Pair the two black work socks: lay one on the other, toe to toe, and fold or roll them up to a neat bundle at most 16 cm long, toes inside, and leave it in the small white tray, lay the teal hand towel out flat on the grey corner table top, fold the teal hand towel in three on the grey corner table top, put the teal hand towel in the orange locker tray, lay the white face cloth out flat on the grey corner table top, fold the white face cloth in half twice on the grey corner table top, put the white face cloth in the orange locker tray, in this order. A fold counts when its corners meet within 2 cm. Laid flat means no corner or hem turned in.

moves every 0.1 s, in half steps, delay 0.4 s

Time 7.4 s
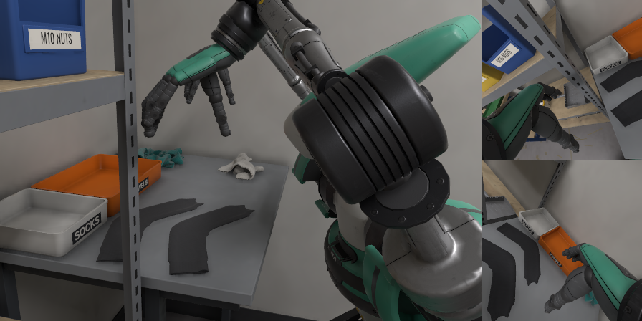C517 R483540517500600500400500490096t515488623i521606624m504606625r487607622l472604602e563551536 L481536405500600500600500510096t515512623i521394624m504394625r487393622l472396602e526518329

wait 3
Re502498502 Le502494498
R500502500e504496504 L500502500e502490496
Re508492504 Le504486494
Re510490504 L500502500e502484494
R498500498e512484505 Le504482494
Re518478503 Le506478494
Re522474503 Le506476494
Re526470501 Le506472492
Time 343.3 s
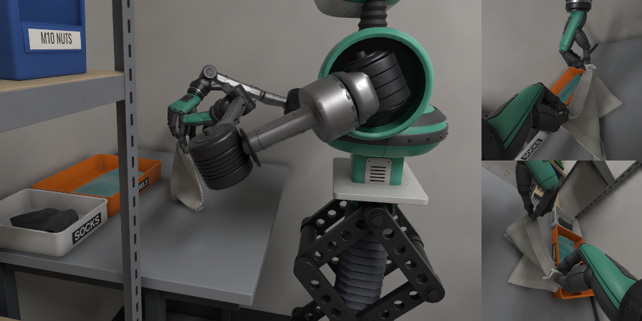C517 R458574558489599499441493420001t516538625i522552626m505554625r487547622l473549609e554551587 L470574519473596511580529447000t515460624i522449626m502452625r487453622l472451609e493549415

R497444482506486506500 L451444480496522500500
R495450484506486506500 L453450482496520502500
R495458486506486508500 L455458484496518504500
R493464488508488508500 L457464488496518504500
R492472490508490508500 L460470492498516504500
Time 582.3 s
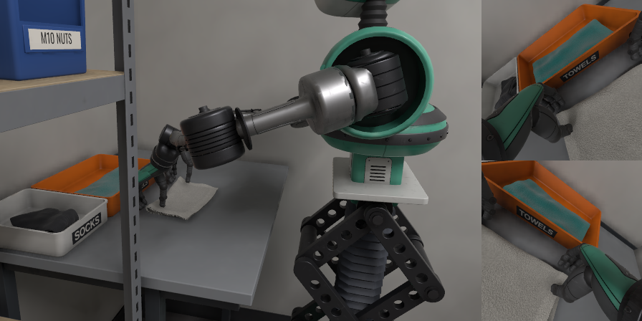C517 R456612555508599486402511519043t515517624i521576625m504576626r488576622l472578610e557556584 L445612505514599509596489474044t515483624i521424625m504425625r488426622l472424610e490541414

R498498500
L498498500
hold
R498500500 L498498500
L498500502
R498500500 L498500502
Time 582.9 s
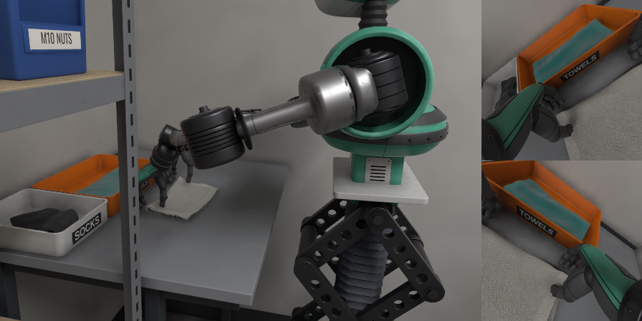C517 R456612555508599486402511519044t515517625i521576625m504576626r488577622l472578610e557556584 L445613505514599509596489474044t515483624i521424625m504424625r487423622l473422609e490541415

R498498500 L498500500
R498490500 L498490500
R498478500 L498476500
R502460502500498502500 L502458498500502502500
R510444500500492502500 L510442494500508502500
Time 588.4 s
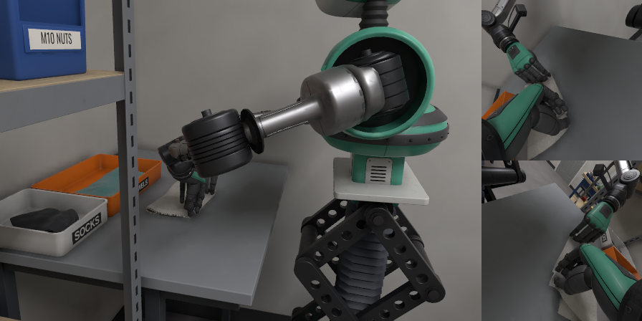C517 R484614540493600498479496402005t515535625i521556627m504556626r488556622l472556610e566554590 L475615500495600502467500406009t515467625i521444626m504441626r487443622l473442609e492541402

Rt502519494i498489496m501496497 Lt501495499i500504499m500502499l500504500
Rt504533486i498482492m501493495r500498499 Lt502480493i499512495m500506497
Rt506541479i498476489m501489494 Lt504466486i498519492m501509495
Lt506459478i497524488m501512494
R500506502 L498506496
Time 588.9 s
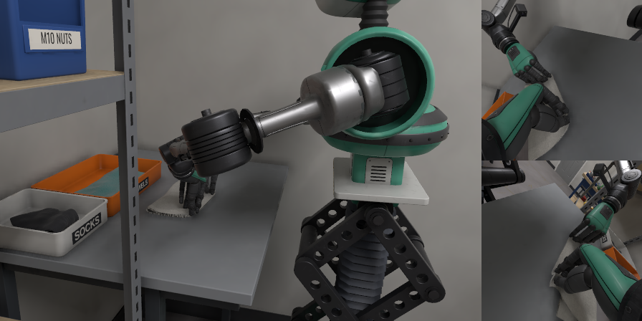C517 R484614539493600498479496402001t514535625i521552626m504552626r487548622l472549609e566554589 L475615501495600502467500406003t514466626i521448626m504446626r487451622l472449609e492541403

R494492504i498477489 L494490498
R488474505i498476489m500487494 L490472502t506461479
R482460507 L486458505
R480454509t506540479 L484452507
R467452511500500504500i497475487 L474450509500496502500
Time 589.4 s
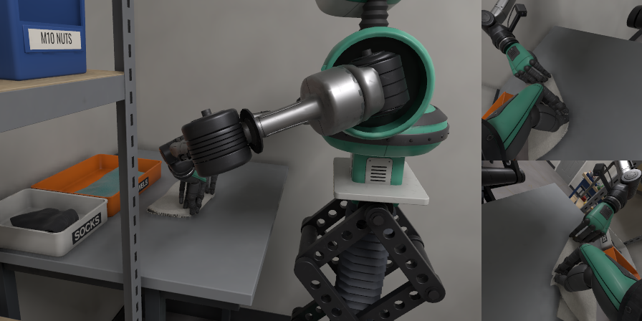C517 R484614539494600498479497402000t515538625i521552626m505552626r488547621l472549609e566554589 L475615501495600502467500406000t514462625i521447626m503448625r487452622l473451609e492541403

R457450512500502506500 L461450510502492506500r500501500
R449452514502502506500 L453452512502490508500e490474510
R451458514502502506500i496474487 L455458512502492506500e489476512
R468472509 L470472509
R488488503 L488490503500498502500
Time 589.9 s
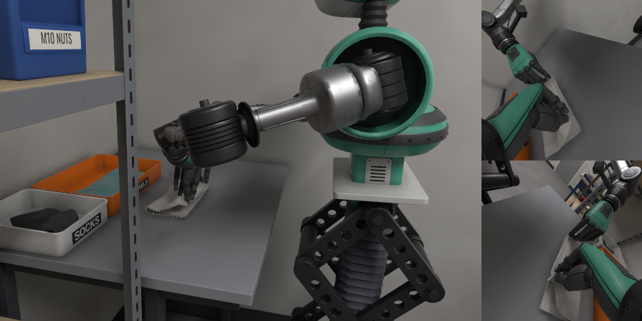C517 R477603541492600498479496402000t515540625i522553626m501550626r488547621l472549609e563552589 L470604503494600502469500405000t514462625i521447626m503448625r487452622l473451609e491537403

hold
hold
hold
hold
hold
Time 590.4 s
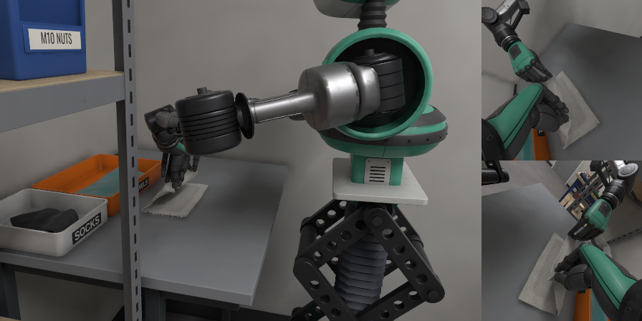C517 R469596543489599498478496402000t516540625i522554627m501550626r488547621l472549609e557551588 L462597505490599502474499404000t514462625i521447626m503448625r487453622l473451609e489533405

hold
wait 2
R480500509e484492495 L492500504
R461502516e467494484 L486500507
R461508516500498498500 L492508508500498498500
R481520511500496496500 L506520504500496496500
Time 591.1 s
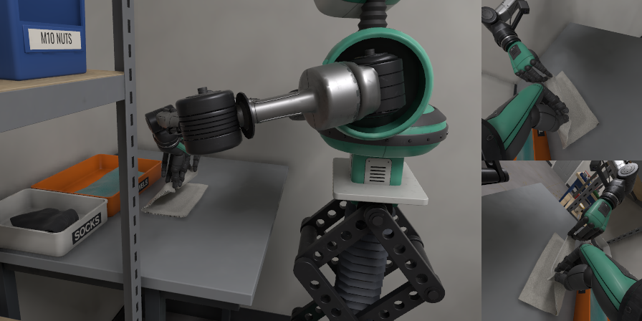C517 R469596543489599499478496402000t516540625i522554627m501550626r488547621l472549609e557551588 L462597505490599502474499404000t514462625i521447626m503448625r487453622l473451609e489533405

R510528504500494494500 L520530499498492494500
R532532497500494494500 L532532495498492492500
R540536494500494494500 L534536494
R538536494 L532536493500498498500
R532534495 L526534495
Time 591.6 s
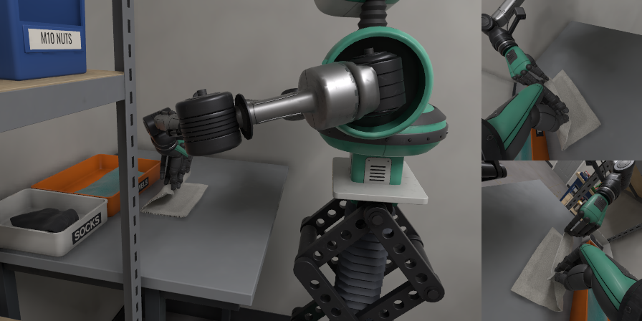C517 R463599546491600498480496402000t516540625i522554627m501550626r488547621l472549609e551551585 L461600506492600502475500403000t514462625i521447626m503448625r487453622l473451609e489534407

R528532495 L524534495
R522530497 L518532495
R516524497 L514526497
R508514498 L508516498
R504506500
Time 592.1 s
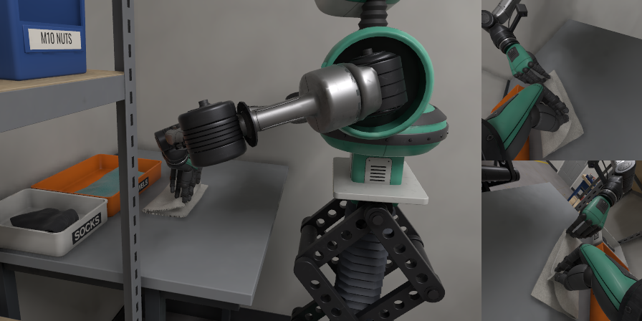C517 R472608545494600498483497402000t516540625i522554627m501550626r488547621l472549609e556553586 L469608505495600501479500402000t514462625i521447626m503448625r487453622l473451609e490538405

hold
hold
hold
hold
hold
L500498498
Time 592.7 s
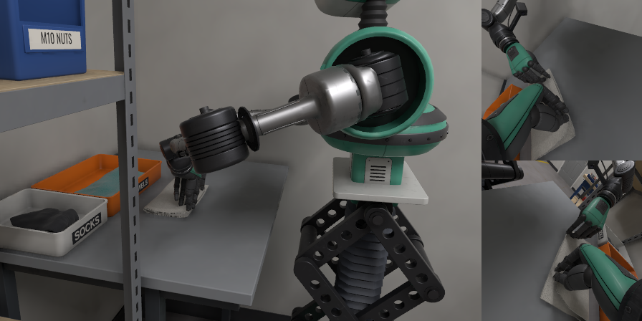C517 R475612544494600498483497402000t516540625i522554627m501550626r488547621l472549609e559555586 L472613504495600501479500402000t514462625i521447626m503448625r487453622l473451609e491540405

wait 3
R502496500t504534482i497477490m503492495r500503501l500503501 L502496498t505466483i498521491m501507496r500497500l499498500
R504492502t501512494i499497498m502504499r500508501l498513502 L502492498t503487494i500502499m501494499r500489501l497490501
R504492502t500486500i499516500m500521501r499525502l499525501 L502490496t501512499i500485500m501485500r498472502l498478501
R502494504t499475500i499520499m501525500r499526501l501525500 L500492496t501523500i500478499m501482500r499474500l500477500
R502496504t499472500i499519498m502521499r501516499 L500496496t500527501i499478498m500484500r501484499
R502496504t500486500m502509499r501508498l502508499 L500498496t500514500i500488498m500488500r502493498l501490499e498492498
R502498504r501504499 L500498494t500503500i500497499m500494500l501494499
R502498504t500501500 L498498494
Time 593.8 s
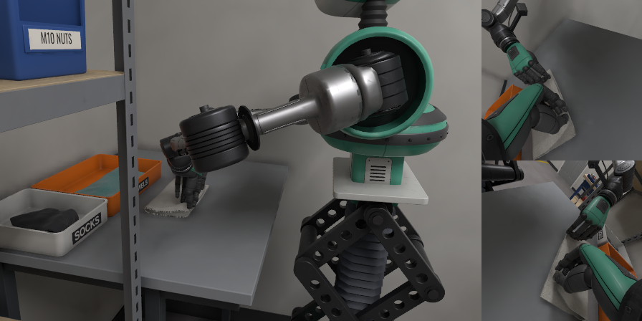C517 R476611545494600498483497402013t516535624i521562627m502564626r487564623l470568611e559554587 L472612504495600501479500402012t515465623i521439627m504437625r486433624l470434611e491539404

R502500506r500501500 L500500494l501499500
L498500494
R500500506 L500500494
R502498506 L498500494
R502498506 L500498494
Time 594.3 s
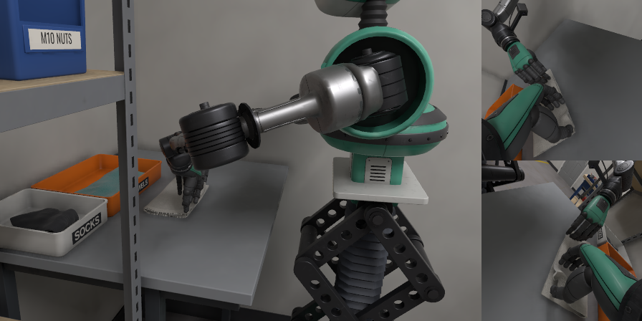C517 R476611546494600498483497402047t515516624i521577625m504578625r488577622l473580610e560554587 L472611502495600501479500402046t515484624i521423625m504423625r488422621l472420609e491538402

R502498504 L498498494
R502494506 L500492494
R502486508 L498486492
R502478510 L498478490
R503470514500502500500 L497472488500498500500
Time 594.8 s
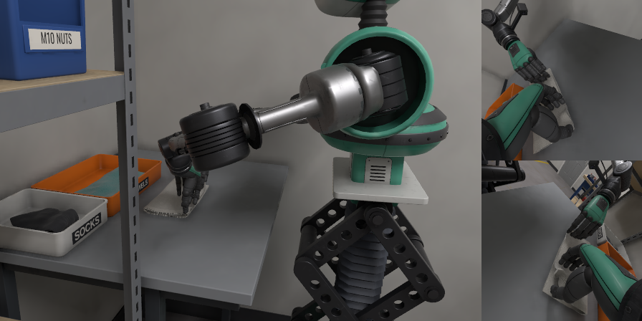C517 R476610547494600498483497402046t515516624i521577625m504578625r488577622l473580610e560554588 L472611501495600501479500402046t515484624i521423625m504423625r488422621l472420609e491538401

R509464518498510498500 L497462480500492498500
R515458525494520498500 L497456472502486494500
R521456531492530496500 L498452464504480492500
R523456533492534494500 L498454462504478492500
R517470521494522496500 L497468474502484494500
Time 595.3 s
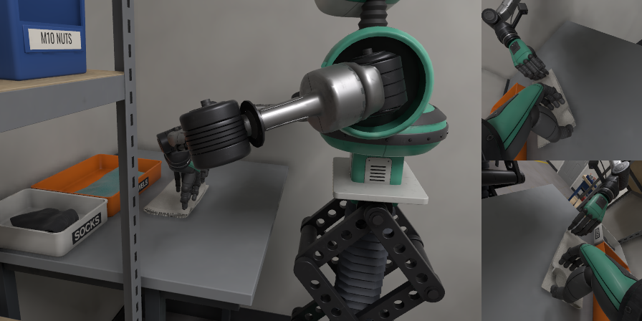C517 R477606550494600498482497402046t515516624i521577625m504578625r488577622l473580610e561552589 L471606499495600501480500402046t515484624i521423625m504423625r488422621l472420609e492536399

R506488508498508498500
Re500492504
L498502500e498494500
hold
R502498498
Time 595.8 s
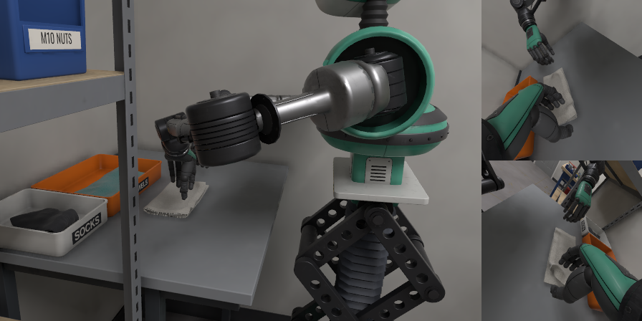C517 R481596556497600493461493408046t515516624i521577625m504578625r488577622l473580610e570546595 L471596491500600504495504400046t515484624i521423625m504423625r488422621l472420609e495532388

R494498498t500497500i500503500m500503500r500504500l500503500 L502500502t500503500i500497500m500497500r500497500l500497500
R454500494502492494500t500496500i500504500m500504500l500504500 L503502518500504506500t500504500i500496500m500496500r500496500l500496500
R411502486505484488500 L504504536498508510500
R387502473505480484500 L506506552497510512500
R392504457505480484500 L505508560497510512500
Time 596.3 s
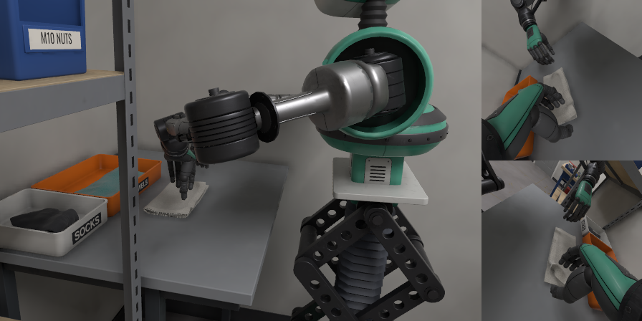C517 R481596556497600494461493408047t515516624i521578625m504578625r488578622l473580610e570545595 L470597491501600503495503400046t515484624i521423625m504423625r488422621l472420609e495531388

R417508430505482488500 L510512577499510512500
R444514407502486492500 L514516593500510510500e476508585
R463518394500490494500 L517518601500508508500e480508597
R469520398500492496500 L514518597500508508500
R479512433500494498500 L507510562
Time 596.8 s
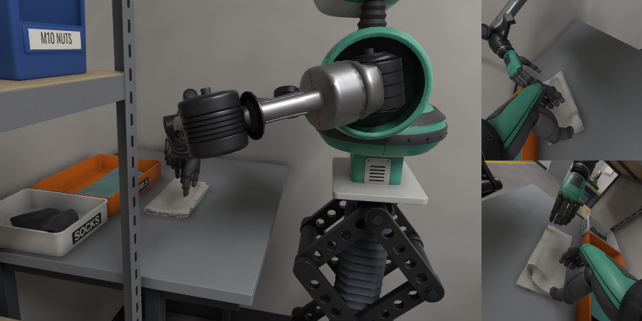C517 R459597550509600496474499404054t515513624i521581625m504582625r488581622l473584610e544549581 L471598502492600502487501401053t515487624i521419625m504419625r488418621l472416609e491532396

R493506472 L503504524
hold
R502498500
hold
hold
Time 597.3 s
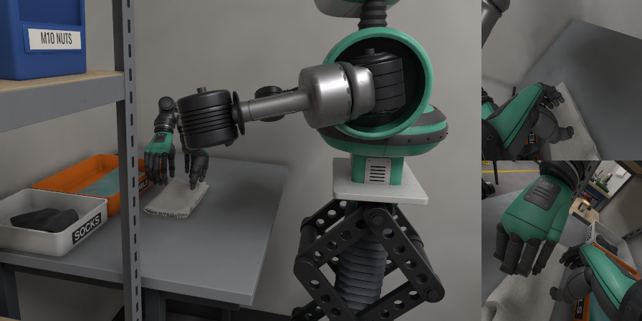C517 R451601529514599497481500402054t515513624i521581625m504582625r488581622l473584610e527548563 L474602523487599502481499402053t515487624i521419625m504419625r488418621l472416609e487534417

R496528502 L496530502
R494552502500498500500 L496556504500498500500
R496562500 L498566502
R498550500 L498552500
R502532500 L500532498
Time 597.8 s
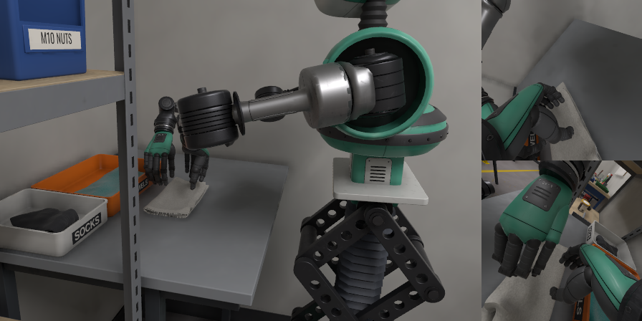C517 R451601529513599497481500402054t515513624i521581625m504582625r488581622l473584610e527548563 L474602523486599502481500402053t515487624i521419625m504419625r488418621l472416609e487534417

hold
Li500499501
Ri501500501m499500501
Rt500504501i501497501m499498501r500497500l500499500 Lt500496500i500503500m500502500r500503500l500502500
R500504502t500506500i500495500m500496500r500495500l500497500 Lt500494500i500505500m500504500r500505500l500504500
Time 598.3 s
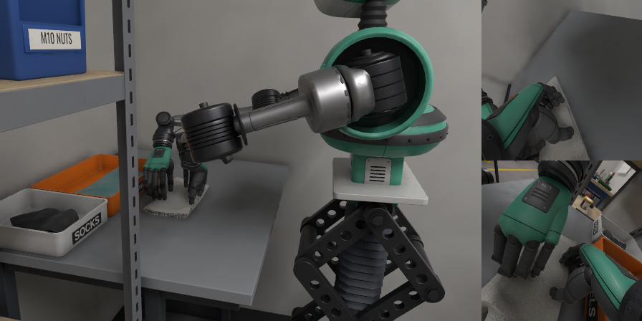C517 R450613529513599497482500402054t515512624i521581625m504581625r488581622l473584610e525550557 L474614523486599502482500402053t515488624i521419625m504419625r488418621l472416609e489541420

R500506502i500495500m500495500r500495500l500497500 L500506500m500504500l500504500
Rt500505500i500495500m500495500r500495500l500497500 Lt501495500i500505500m500504500r500505500l500504500
Rt500504500i500495500m500496500r500495500l500497500 Lt501496500i500505500m500504500r500505500l500504500
Rt500504500i500494500m500496501r500495500l500497500 Lt501496500m500504500r500505500l500504500
Rt500504500i500494500m500496501r500495500l500497500 Lt500496500i500505500m500504500r500504500l500504500
Rt499504500i500494500m500496501r500495500l500497500 Lt500496500i500505500m500504500r500504500l500504500
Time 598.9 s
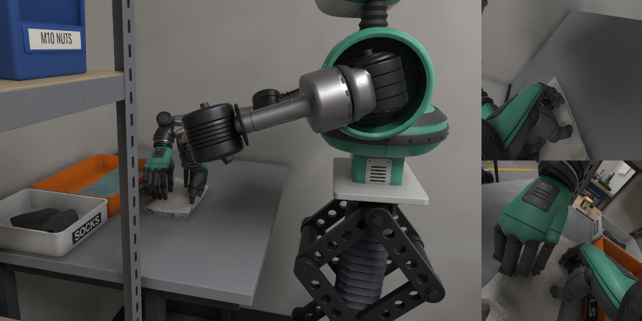C517 R450613529513599497482499402046t515516624i521577625m504577625r488576622l473581610e525550557 L474614523486599503482500402046t514484624i521423625m504423625r488423621l473421609e489541420

Rt499505500i500494500m500495500r500495500l500497500 Lt500496500m500504500r500504500l500504500
Rt500505500i500494500m500495500r500495500l500497500 Lt501496500i501505500m500504500r500504500l500505500
Rt500505500i500493500m500495500r500495500l500497500 Lt501495500m500504500r500504500l500505500
Rt500506499i500493499m500496500r500495500l500496500 Lt501495500i500505500m500504500r500504500l500505500
Rt500506499i500492499m500496500r500495500 Lt500495500i500505500m500504500r500504500l500505500
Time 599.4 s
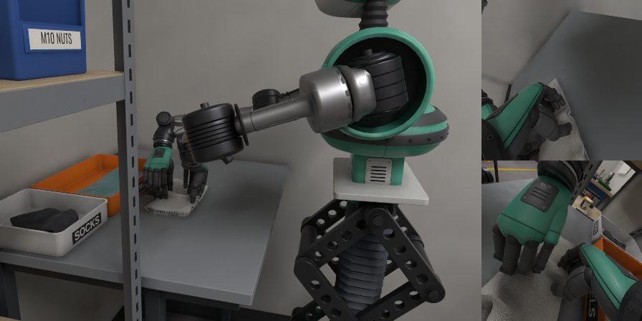C517 R450613529513599497482499402035t515520625i521569626m504571625r488568622l473576610e525550557 L474614523486599503482500402035t514479624i520429625m504429625r488430621l473427609e489541420

Rt499506500i500493500m500496501r500495500l500496500 Lt500495500m500504500r500504500l500505500
Rm500497501r500495500l500495500 Lt500495500i500505500m500504500r500504500l500506500
Rt499505500i500493500m499496501r500494500l500495500 Lt500495500i500505500m500505500r500504500l500506500
Rt500507499i500492499m499495500r500494500l500495500 Lt501494500i500505500m500505500r500504500l500506500
Rt500508499i500491498m500495500r500494500l500494500 Lt501494500i500506500m500505500r500504500l500506500
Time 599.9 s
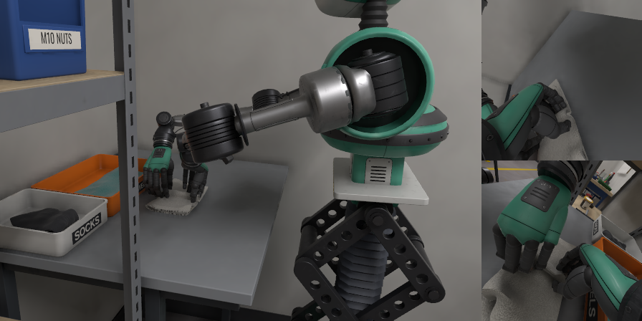C517 R450613529513599497482500402021t516526624i521561626m504564624r488561622l473571610e525550557 L474614523486599503482500402025t515474625i521434625m504434625r488436621l472434609e489541420

Rt500503499i500495498m500495500r500494500l500494500 Lt501492500i500507500m500505500r500504500l500506500
Rm500495500r500495499l500494500 Lt501495499i500503499m500506500r500505500l500506500
Ri499497499m500494500l500494500 Lt501496499m500506500r500505500l500505500
Rm500494499l500494500 Lm500507499r500505500
Rt500510498i499495498m500498499l500492499 Lm500508499r500505500
